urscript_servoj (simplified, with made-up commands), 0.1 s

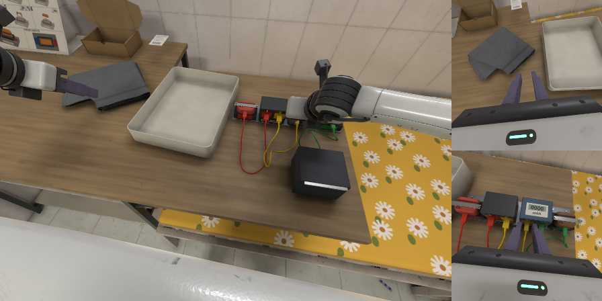R joints 83 33 -98 98 -133 67 76, 606 -129 52, 59 1 -81, 1 -100 0, 28. L joints 64 96 -65 117 -106 51 28, 492 461 161, 64 0 -77, 0 -100 -1, 28. Torso joints 332. Base. Head 11 54. Camera 141 14 491, 57 11 -81, 19 -98 0
right: servoj([1.4472, 0.5721, -1.7089, 1.7099, -2.3221, 1.1712, 1.3277])
right: rq_move(200)
left: servoj([1.1195, 1.6781, -1.1415, 2.0437, -1.8467, 0.8955, 0.4849])
left: rq_move(200)
set_torso([0.332])
set_base([0.000, 0.000, 0.0000])
set_head([0.1897, 0.9509])

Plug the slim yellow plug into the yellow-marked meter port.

right: servoj([1.4655, 0.5907, -1.6981, 1.7574, -2.3093, 1.2029, 1.3355])
left: servoj([1.1197, 1.6790, -1.1414, 2.0445, -1.8465, 0.8953, 0.4851])
